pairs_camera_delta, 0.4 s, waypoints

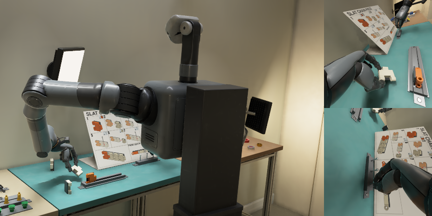R -44 234 2014, -11 84 54, -98 -2 -18, 0, tips 17 38 123, 24 53 124, 6 56 125, -13 41 60. L -404 260 1699, 25 94 24, -14 28 -95, 19, tips 17 -21 124, 25 -68 125, 6 -45 63, -14 -43 56. Camera 1504, 6 -98 -19

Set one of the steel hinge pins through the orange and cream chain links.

R: position x=+0 y=+0 z=+0 thumb thumb_x=-1 thumb_y=+4 thumb_z=-1 index index_x=+0 index_y=+0 index_z=+0 middle middle_x=+0 middle_y=-5 middle_z=-2 ring ring_x=+0 ring_y=+0 ring_z=+0 | L: position x=+3 y=-6 z=+4 rotation rx=+5.0 ry=+2.8 rz=+21.6 grip=-15 thumb thumb_x=+3 thumb_y=-12 thumb_z=-2 index index_x=-1 index_y=+11 index_z=-3 middle middle_x=+0 middle_y=+0 middle_z=+0 ring ring_x=+0 ring_y=+0 ring_z=+0
